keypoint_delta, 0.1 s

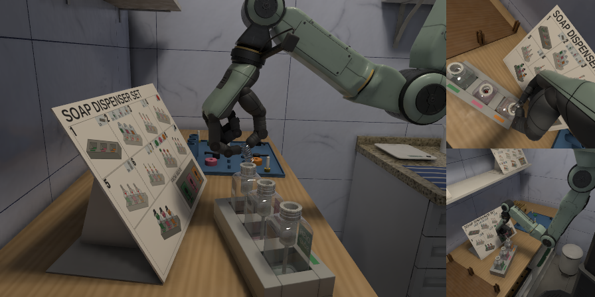R 47 179 591, 36 93 11, -89 38 -26, 4, tips 23 38 128, 24 70 130, 8 52 83, -13 49 73. Base. Camera 341, 1 28 96, 100 -4 0

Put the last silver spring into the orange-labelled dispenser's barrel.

R499503501497501500505497502t500502500i500499499m500500500r499500500 B500500500
